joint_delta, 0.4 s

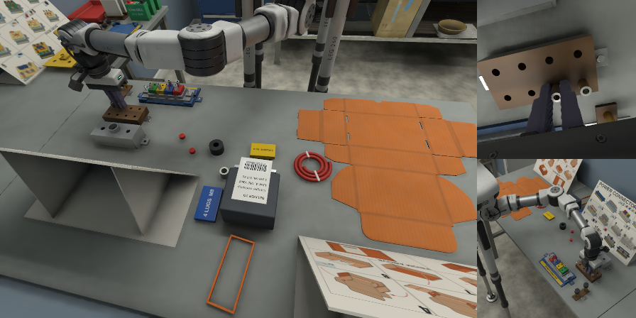R joints 25 98 93 82 81 88 75, 481 -537 41, 0 0 -100, -2 -100 0, 11. Torso joints 563. Base. Camera 996 -6 524, -57 -16 -81, -18 98 -7

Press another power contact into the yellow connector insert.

R495541464500465540499489 B500500500
